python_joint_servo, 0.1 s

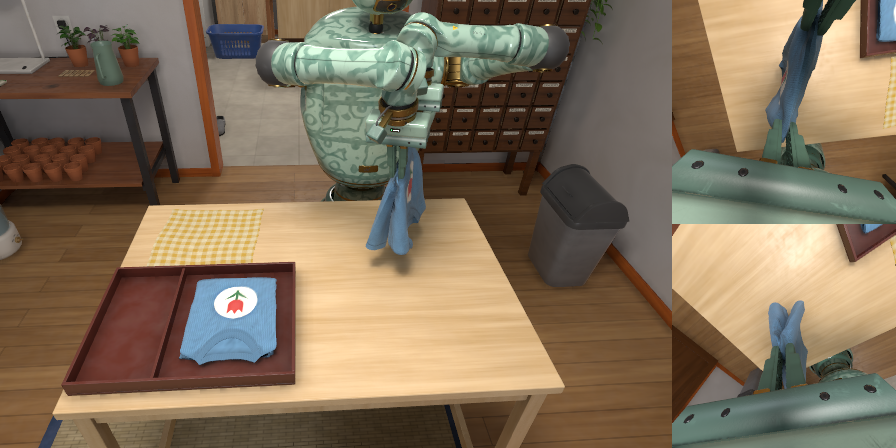R joints 123 5 -94 57 -105 120 35, 563 -7 1033, -10 11 -99, -37 -93 -6, 7. L joints 128 21 -88 106 144 -115 103, 444 43 1037, 15 1 -99, -35 -94 -6, 8. Torso joints 206. Base. Camera 1326 -186 1479, -80 6 -60, 6 100 2
right.servo_j([2.144, 0.085, -1.642, 0.996, -1.829, 2.089, 0.607])
right.gripper.move(0.007)
left.servo_j([2.229, 0.365, -1.531, 1.855, 2.515, -2.004, 1.805])
left.gripper.move(0.008)
torso.move(0.206)
base.move(0.000, 0.000, 0.000)

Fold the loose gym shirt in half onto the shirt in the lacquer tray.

right.servo_j([2.136, 0.119, -1.613, 1.013, -1.831, 2.060, 0.689])
left.servo_j([2.228, 0.358, -1.525, 1.827, 2.519, -2.048, 1.730])
left.gripper.move(0.006)
